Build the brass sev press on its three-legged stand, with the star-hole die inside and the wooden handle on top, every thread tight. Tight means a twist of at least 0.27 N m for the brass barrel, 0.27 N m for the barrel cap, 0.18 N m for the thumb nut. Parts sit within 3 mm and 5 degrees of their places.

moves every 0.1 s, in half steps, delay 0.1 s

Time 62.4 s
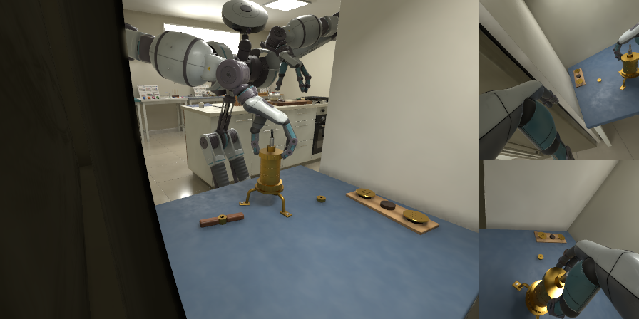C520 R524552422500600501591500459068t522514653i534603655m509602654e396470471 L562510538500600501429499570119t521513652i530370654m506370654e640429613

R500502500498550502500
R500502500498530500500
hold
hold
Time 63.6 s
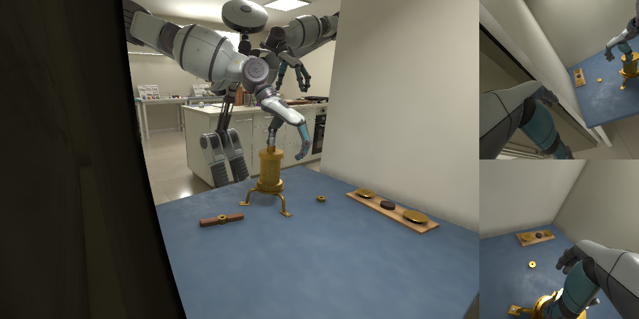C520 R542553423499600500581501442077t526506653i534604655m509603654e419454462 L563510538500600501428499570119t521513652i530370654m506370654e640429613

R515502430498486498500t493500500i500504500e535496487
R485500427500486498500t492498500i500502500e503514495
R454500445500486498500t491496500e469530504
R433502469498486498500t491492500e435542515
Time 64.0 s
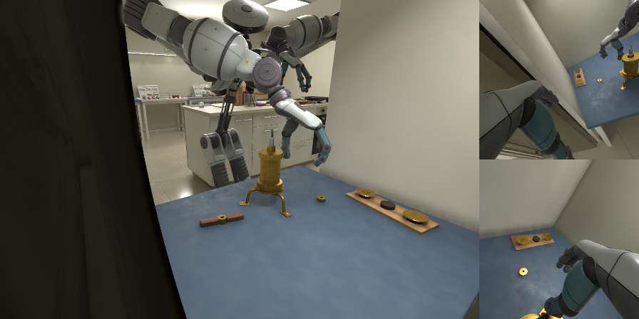C520 R544553409499600500586501449073t523515654i534609655m509608654e422455461 L563510537500600501429499570119t521513652i530370654m506370654e640429613

R424502502498486498500t495488499
R428502530500486498500t500487499
R448500552500486500500t504488499
R469500567500488500500t507492500
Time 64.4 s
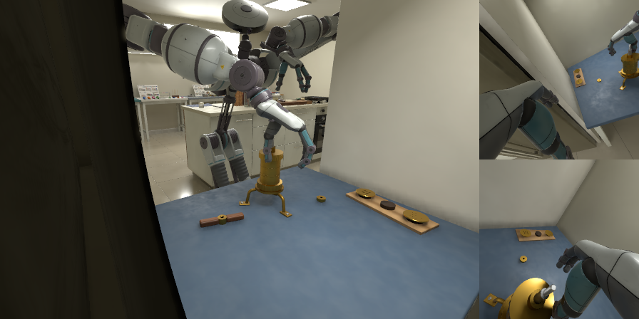C520 R529554411500600500591500458081t513507652i534609655m509608654e405464466 L562510537500600501429499570119t521513652i530370654m506370654e640430612

R499500573500488500500t508496500
R522500570500488500500t508500501
R546498555502488500500t507503501
R560500537502488500500t505506501
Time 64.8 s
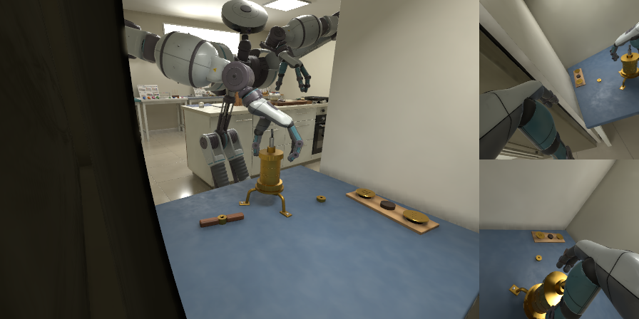C520 R530554425500600499594500467090t521498652i534609655m509608654e403465467 L562510538500600501429499570119t521513652i530370654m506370654e640429612

R570500515502486500500t502509501
R573500491500486500500t500511501
R563500462500486500500t496511501
R545500442500486498500t493509500
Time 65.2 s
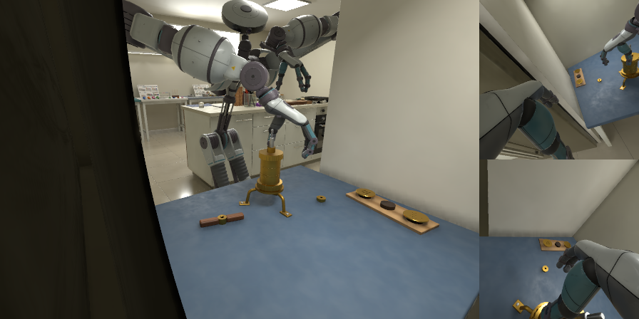C520 R545554426499600500597501476081t530507654i534609655m509608654e419457461 L562510538500600501429499570119t521513652i530370654m506370654e640429612

R511502429500486498500t491505500
R476502430500486498500t491501499
R447502450500486498500t492497499
R429502477498486498500t494492499
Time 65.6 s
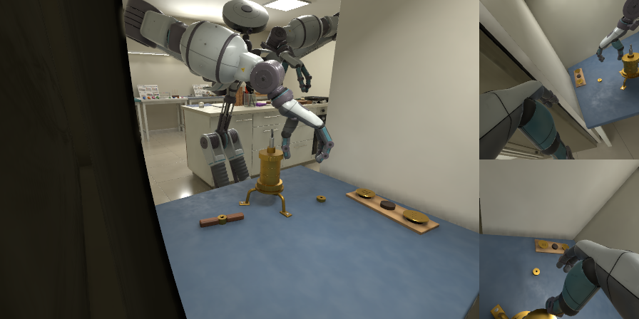C520 R545554414499600500599501484071t521517653i534609655m509608654e421462459 L563510537500600501429499570119t521513652i530370654m506370654e640429612

R425502505498486498500t499488500
R432502531500488498500t503487500
R450500553500488500500t507489501
R468500565500488500500t510494501
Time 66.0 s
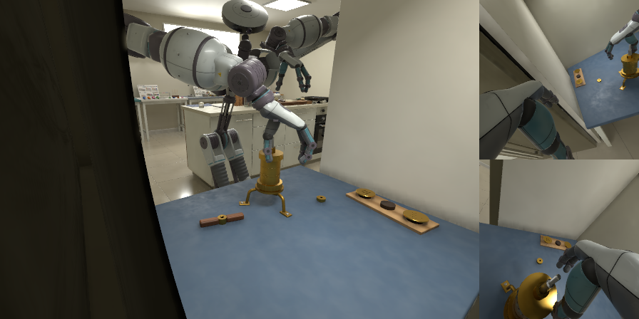C520 R530554415500600499600500494082t512506652i534609655m509608654e406469465 L562510537500600501429499570119t521513652i530370654m506370654e640430612

R486500546t510499501
Rt509503501
Rt506504501
Rt504506501
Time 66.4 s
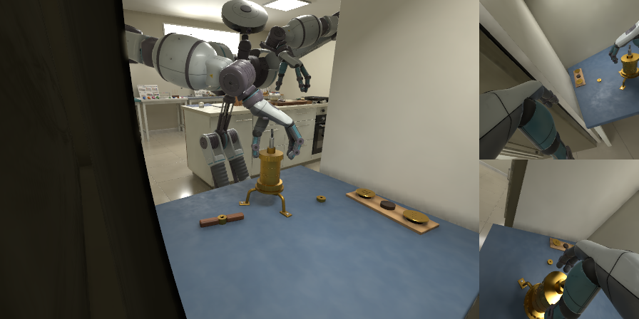C520 R528554423500600499600500499088t522500653i534609655m509608654e403472467 L562510538500600501429499570119t521513652i530370654m506370654e640429613

R503500505t502507500
R512498529500494500500t501508500
R525498554500490500500t500509500
R546498555500488500500t501511501
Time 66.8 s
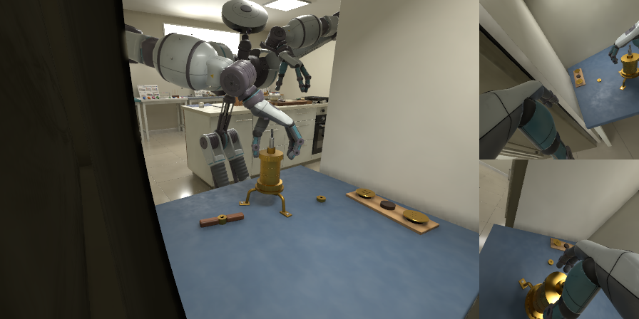C520 R528555426500600499600500501088t523500653i534609655m509608654e403471466 L562510537500600501429499570119t521513652i530370654m506370654e640429612

R565498540500488500500t500512501e550476474
R582500519500486500500t497512501
R588502498500486500500t495511500
R571504464502486500500t494504500
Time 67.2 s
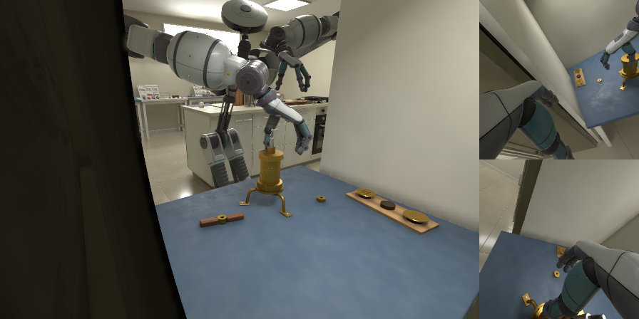C520 R542554434500600499599500510077t525511654i534609655m509608654e418465460 L562510538500600501429499570119t521513652i530370654m506370654e640429613

R543500431500486498500t497497500
R501500418500488498500t499494500
R463500423500488498500t500494500
R433500449500488498500
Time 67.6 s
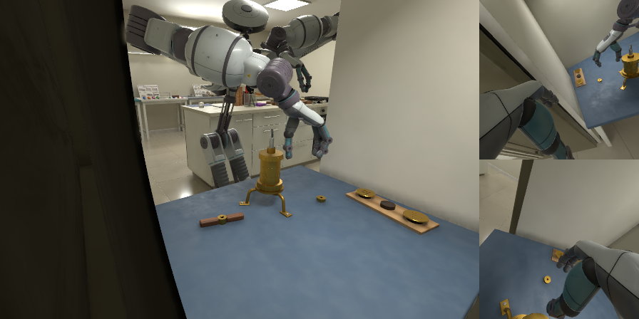C520 R548555420499600500598501520078t521510654i534609655m509608654e426467457 L563510537500600501429499570119t521513652i530370654m506370654e640429612

R420500481498488500500
R421500514498488500500
R430500540500488500500t504496500
R448500563502488502500t507497500
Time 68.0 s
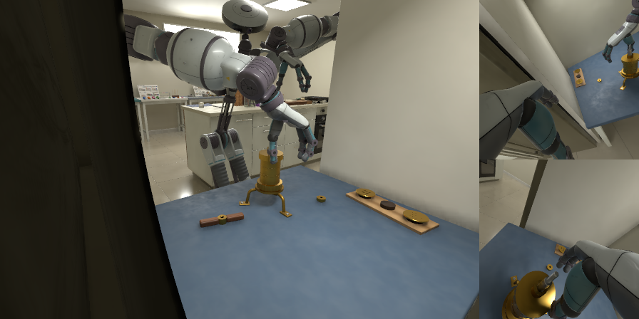C520 R533555417501600499596499529081t515507653i534609655m509608654e413471461 L562510537500600501429499570119t521513652i530370654m506370654e640429613

R468500575502488502500t509500500
R495498581500490500500t509504500
R522498580500490500500t506507500
R549500568502488502500t502507501
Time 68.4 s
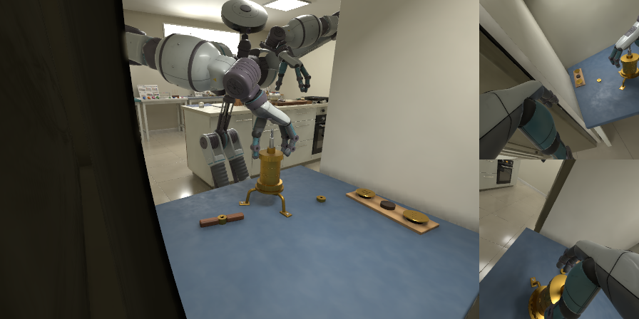C520 R527555432501600499593500537086t525502653i534609655m509608654e406473465 L562510538500600501429499570119t521513652i530370654m506370654e640429613

R569502549502486502500t500506501
R580502517502488500500t497502501e581480466
R581502483502488500500t496499500
R560502447500488498500
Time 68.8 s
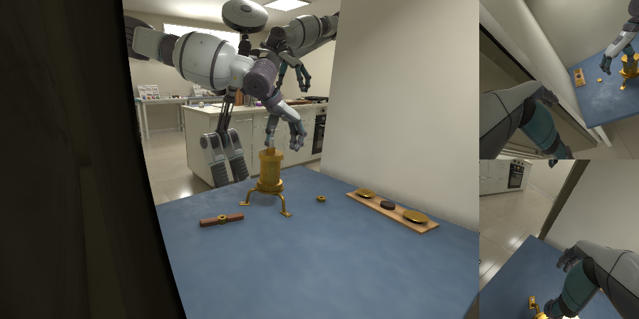C520 R542555439500600499589501546079t524509654i534609655m509608654e422468458 L562510538500600501429499570119t521513652i530370654m506370654e640429612

R533500423500488498500
R491500418500488498500
R458500430500488500500
R430500456498488500500
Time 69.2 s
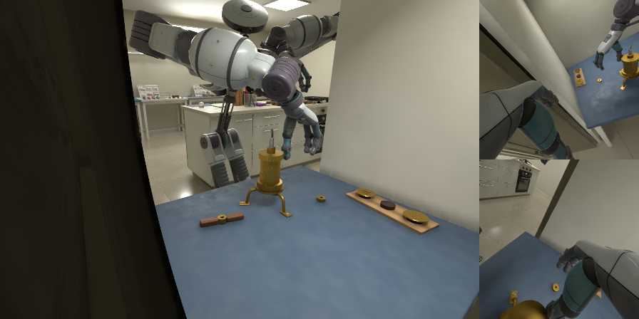C520 R546555424500600500584500554078t521510653i534609655m509608654e430469455 L563510537500600501429499570119t521513652i530370654m506370654e640429612

R419500485498488500500
R419500514500488500500t503496500
R431502535500490502500t507497500
R458500532500494502500t509500501
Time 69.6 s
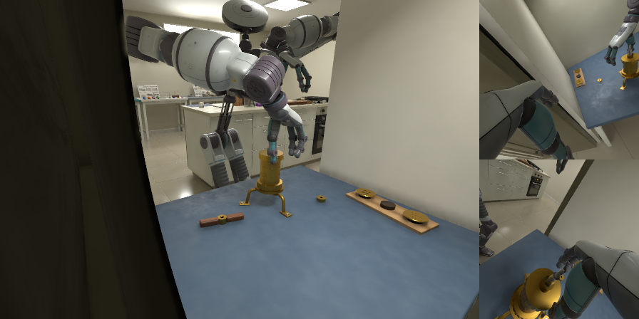C520 R530555422501600500578499562084t515504652i534609655m509608654e418472459 L562510537500600501429499570119t521513652i530370654m506370654e640429612

R486498518t509504501
Rt506505501
Rt503506500
Rt500503500i500499500m500498500
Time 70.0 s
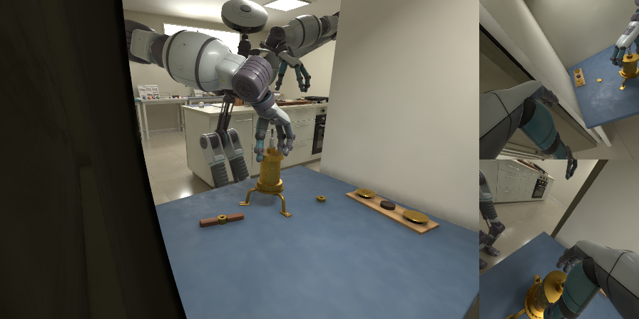C520 R527555425501600499577500563086t524502653i534609655m509608654e416472459 L562510538500600501429499570119t521513652i530370654m506370654e640429613

R500500502t498502500i500495500m500495500
R498500502500502500500t497502500i500492500m500491500
R498500500i500490500m500490500
R498498498i500489500m500489500
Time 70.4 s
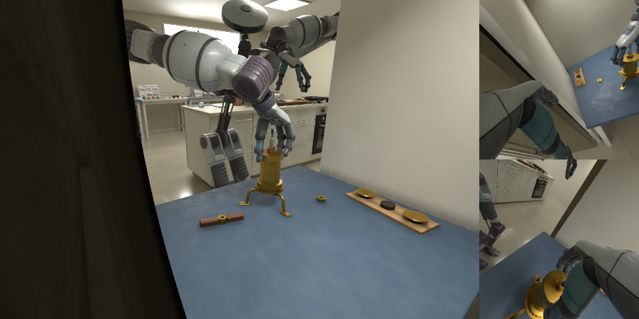C520 R526555424500600499578500563079t523502653i534602655m509602654e416472460 L562510538500600501429499570119t521513652i530370654m506370654e640429613

R497498495500502500500i500490500m500495500
R497500495i500495499m500495500
R495500497500504500500t499507501m499498500
R493500494500506500500t500517501i499493499m499493499
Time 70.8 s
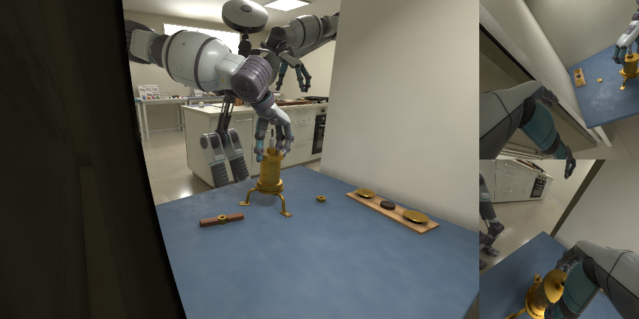C520 R526555424500600499578500562071t522503653i534595655m510595655e415472460 L562510538500600501429499570119t521513652i530370654m506370654e640429613

R493500494500508500500t501526499i498488498m499488497
R493500494500516500500t502527498i498485498m499485496
R495500495500544500500t503525498m499484495
R495502495500572500500
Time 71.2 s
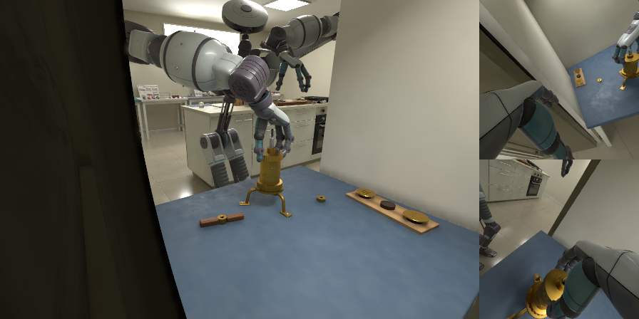C520 R525555424500600500584500554067t519509653i534596655m509598655e411473462 L562510538500600501429499570119t521513652i530370654m506370654e640429613

R495502495498580500500i498484497
R495502495498574500500t506523499m499482496
R495502493498568500500t509523499
R496500491498546500500t513522499m499481495
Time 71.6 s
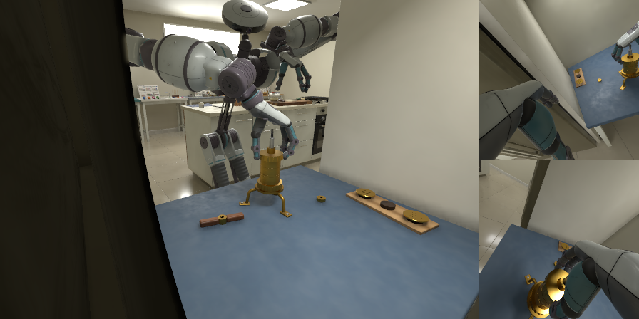C520 R525555424499600500600501505066t513510653i536595654m509599655e400475468 L562510538500600501429499570119t521513652i530370654m506370654e640429613

R496500491498522500500t516523499
R494502489498510500500
hold
Rt506518499i497489498m499484496
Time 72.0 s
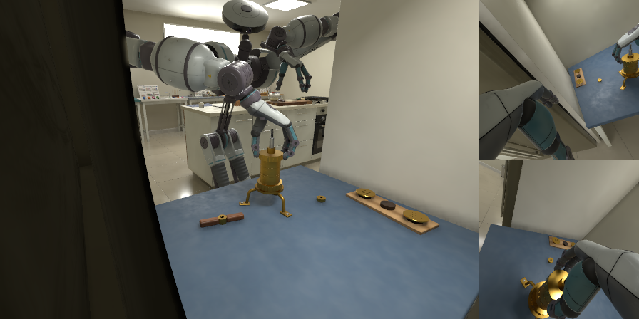C520 R526555425500600500600500493065t520511653i536593654m509599655e399476468 L563510538500600501429499570119t521513652i530370654m506370654e640429613

R493500486t502507500i498496500m500494499
R493498486t499500500i500501500m500499500
R494496489t499499500m499500500
R496496491t499498500m499499500
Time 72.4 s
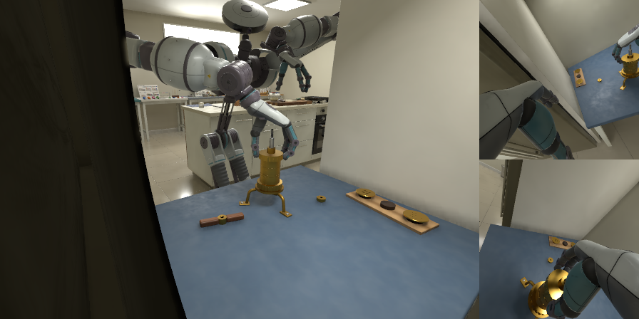C520 R525554424500600500600500492069t521510653i537597655m510601655e399476469 L562510538500600501429499570119t521513652i530370654m506370654e640429612

R495484495i499498500m500499500
R496464497t500497500i499499500m500501500e492508509
R498436500t500494500i498504500m500506499
R494418499500504500500t501493500i497512500m500510499
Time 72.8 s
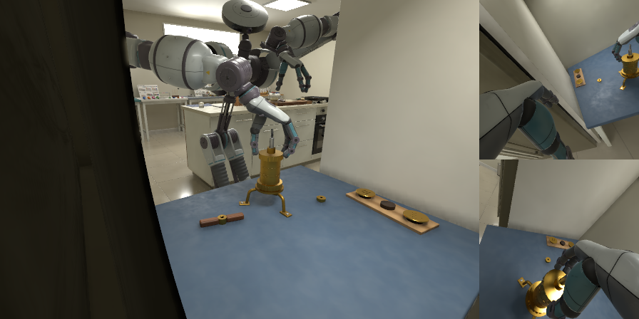C520 R525549423500600500600500490072t520507653i537598655m510603655e397477470 L562510537500600501429499570119t521513652i530370654m506370654e640429612

R477422485500518500500t501496500m500507499
R453454470500534500500t501500500
R434508455500546500500t501502500
R423558449500554500500t501503500
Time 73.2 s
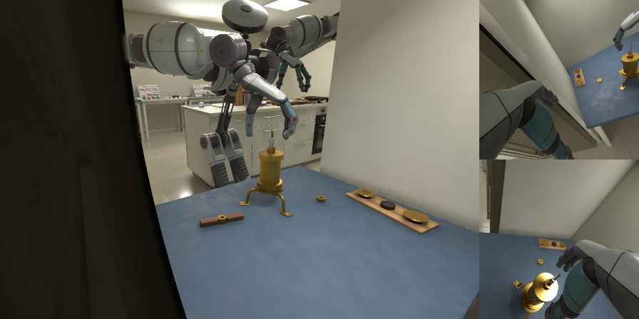C520 R518536419500600499596500473087t521503654i534610655m510611654e390481475 L562510538500600501429499570119t521513652i530370654m506370654e640429613

R417586446500558500500
R417590446500558500500
R419588446498558502500
R419588448498558502500
